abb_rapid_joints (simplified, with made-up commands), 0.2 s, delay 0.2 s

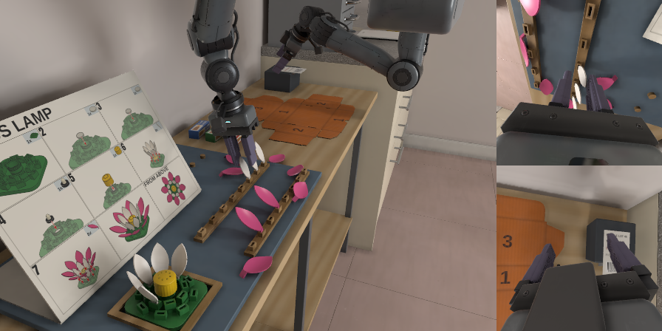R joints -5 3 -1 123 30 -80 -51, 493 -309 133, 60 -11 -79, 27 -90 33, 94. L joints -58 114 18 124 -48 3 51, 270 357 78, -18 -16 -97, 98 8 -20, 28. Torso joints 436. Base. Camera -158 1121 512, 43 -78 -46, -88 -48 0
T_ROB_R: MoveAbsJ [-4.8,3.0,-1.3,122.9,29.5,-79.6,-50.8], v10, fine, tool0;
T_ROB_R: g_MoveTo 94.0;
T_ROB_L: MoveAbsJ [-57.6,113.7,17.6,124.4,-48.4,2.9,50.9], v10, fine, tool0;
T_ROB_L: g_MoveTo 28.2;
Set_torso [435.9];
Set_base [0.0,0.0,0.0];

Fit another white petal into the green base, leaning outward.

T_ROB_R: MoveAbsJ [-4.8,3.0,-1.3,122.9,29.5,-79.7,-50.8], v10, fine, tool0;
T_ROB_L: MoveAbsJ [-57.8,114.1,17.2,124.2,-47.6,2.7,50.9], v10, fine, tool0;
T_ROB_L: g_MoveTo 0.2;
Set_base [-0.1,0.0,0.0];
